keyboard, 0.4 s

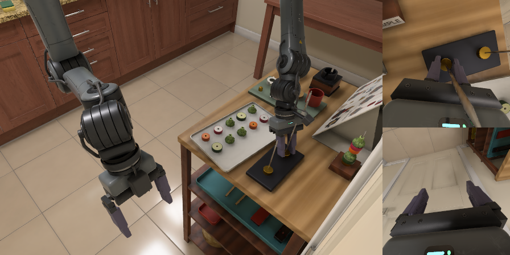R -89 527 287, 23 94 -24, 72 0 69, 94. L 318 723 616, 14 91 -40, -95 0 -32, 29. Base. Camera 760, 0 71 71, 100 0 0

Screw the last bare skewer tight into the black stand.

L> e22 x29
